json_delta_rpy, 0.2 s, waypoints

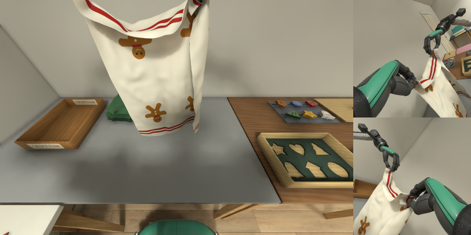R 449 -41 496, 36 51 -79, 45 65 62, 0, tips 16 43 121, 21 59 125, 4 58 124, -13 54 122, -28 56 109. L 447 172 495, 34 -52 -79, -45 65 -62, 0, tips 16 -46 121, 20 -57 125, 5 -55 124, -13 -52 122, -28 -54 109. Base. Head 0 36. Camera 150 0 480, 71 0 -70, 0 -100 0

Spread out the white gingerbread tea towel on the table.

{"right": {"position": {"x": -0.6, "y": -0.2, "z": 0.0}, "thumb": {"thumb_x": 1.3, "thumb_y": 9.5, "thumb_z": -4.1}, "index": {"index_x": -0.4, "index_y": -9.7, "index_z": -3.4}, "middle": {"middle_x": 0.4, "middle_y": -3.2, "middle_z": -1.2}, "ring": {"ring_x": 0.0, "ring_y": -0.1, "ring_z": 0.0}, "little": {"little_x": 0.1, "little_y": 0.0, "little_z": 0.0}}, "left": {"position": {"x": -0.2, "y": 0.1, "z": -0.1}, "thumb": {"thumb_x": 2.0, "thumb_y": -14.9, "thumb_z": -7.4}, "index": {"index_x": -0.2, "index_y": 13.6, "index_z": -5.3}, "middle": {"middle_x": -0.2, "middle_y": 3.0, "middle_z": -1.3}, "ring": {"ring_x": 0.0, "ring_y": 0.1, "ring_z": 0.0}, "little": {"little_x": 0.1, "little_y": 0.0, "little_z": 0.0}}}
